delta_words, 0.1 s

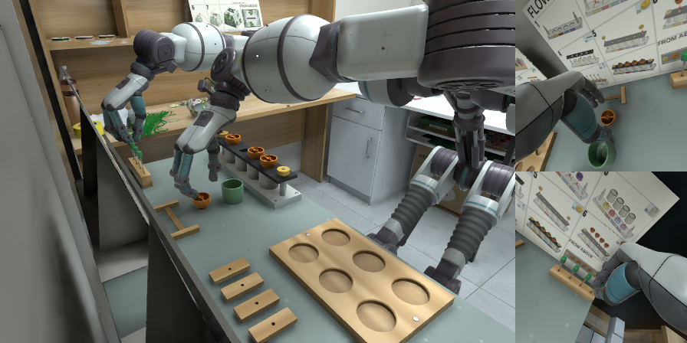R -358 308 835, 0 100 0, -78 0 -62, 0, tips 22 44 153, 33 63 155, 9 66 155. L -132 342 633, 0 100 0, 55 0 84, 58, tips 22 -19 153, 34 -98 154, 9 -97 154. Camera 408, -1 45 89, 100 2 0

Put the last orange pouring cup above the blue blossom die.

R right 0t500509498i499497498m500496498 L left 2 down 10 near 2 tipaway 0 close 8t500494500i499504500m500504500
